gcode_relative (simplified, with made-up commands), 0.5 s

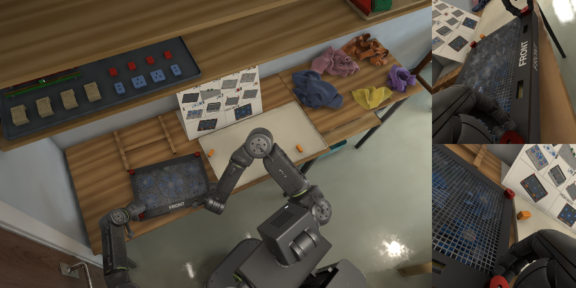R 425 -51 50, 0 0 -100, 73 -68 0, 21, tips 13 21 105, 20 54 106, 5 56 106, -8 35 49, -18 34 45. L 561 226 51, 0 1 -100, -16 99 1, 21, tips 13 -21 105, 21 -55 106, 5 -56 105, -9 -36 47, -18 -35 43. Base. Camera 126 281 1362, 31 -35 -88, -70 -71 4

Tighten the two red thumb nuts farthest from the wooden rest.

T1 G91 G1 X-1.1 Y0.3 Z2.2 A-0.1 B0.1 C32.0 S35.0
T1 M100 (thumb) 0.0 -5.4 0.2
T1 M100 (index) 0.1 7.9 0.4
T1 M100 (middle) 0.0 7.1 -0.6
T1 M100 (ring) 0.1 -1.3 3.2
T1 M100 (little) -0.5 -0.2 3.4
T2 G91 G1 X-1.0 Y0.8 Z2.4 A-0.2 B-0.3 C38.0 S35.9
T2 M100 (thumb) 0.0 6.6 0.2
T2 M100 (index) -0.6 -9.3 0.2
T2 M100 (middle) 0.0 -7.0 0.2
T2 M100 (ring) 0.2 2.2 5.3
T2 M100 (little) -0.4 1.7 3.6
